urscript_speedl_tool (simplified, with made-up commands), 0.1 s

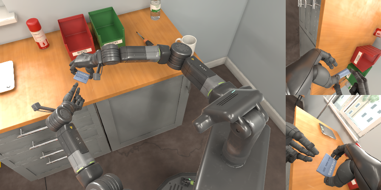R -298 771 688, -28 95 16, -93 -31 21, 58, tips 15 8 125, 24 82 125, 6 81 125, -10 41 58, -21 41 52. L -319 787 619, 24 -9 97, 26 -95 -16, 24, tips 15 -28 125, 24 -66 126, 6 -66 126, -10 -40 66, -21 -39 60. Camera 902, -2 81 59, 100 3 0

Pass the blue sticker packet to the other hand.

right: speedl(in_tool([0.000, 0.000, 0.000, 0.00, 0.00, 0.00]), a=5)
right: rq_move(139)
right: set_thumb([0.000, 0.000, 0.000])
right: set_index([0.000, 0.000, 0.000])
right: set_middle([0.000, 0.000, 0.000])
right: set_ring([0.000, 0.000, 0.000])
right: set_little([0.000, 0.000, 0.000])
left: speedl(in_tool([-0.003, 0.002, 0.034, 0.02, -0.05, 0.02]), a=5)
left: rq_move(192)
left: set_thumb([0.000, 0.000, 0.000])
left: set_index([0.000, 0.000, 0.000])
left: set_middle([0.000, 0.000, 0.000])
left: set_ring([0.000, 0.000, 0.000])
left: set_little([0.000, 0.000, 0.000])
